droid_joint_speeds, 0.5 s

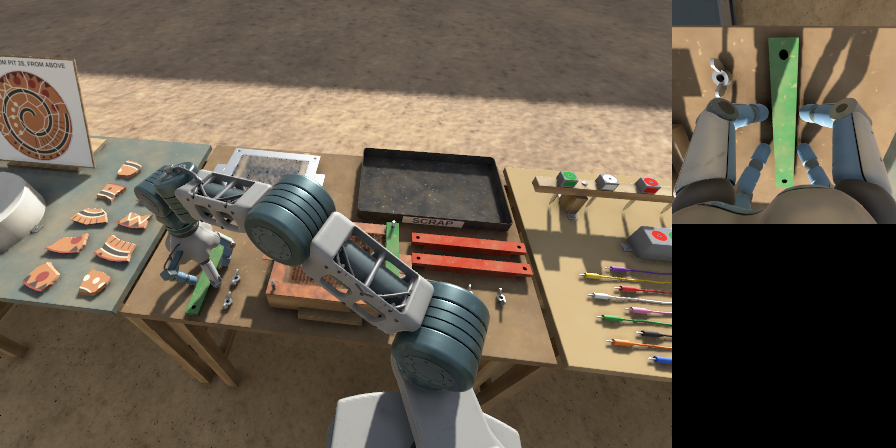R joints -20 -51 55 57 0 68 23, 386 543 18, 0 0 -100, 68 73 0, 62, tips 0 -41 157, 41 0 157, 0 41 157, -41 0 157. Torso joints 523. Base. Head 9 50. Camera 16 175 691, 64 10 -77, 16 -99 0

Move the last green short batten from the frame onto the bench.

[-0.08, 0.11, -0.33, -0.08, 0.00, 0.40, -0.04, 0.61, 0.000, 0.000, 0.000, -0.002, 0.000, 0.002, 0.000, 0.000, 0.000, 0.000, 0.000, 0.000, 0.000, 0.000, 0.000, 0.000, 0.00, 0.00]
